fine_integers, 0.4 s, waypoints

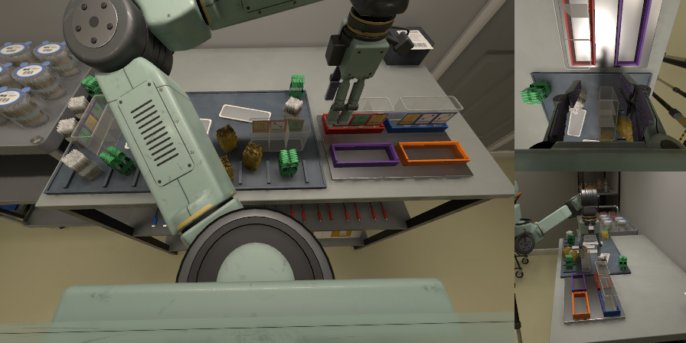R 566 -176 125, 1 -1 -100, -100 0 -1, 63. Base. Head -1 60. Camera 223 -1 433, 50 -1 -87, -2 -100 0
56620,-17610,12481,-22234,22172,-159,6271,0,0,0,-190,10456

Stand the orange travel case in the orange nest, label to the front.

54687,-5881,11324,-22240,22185,10,6272,-2,2,0,-192,10455
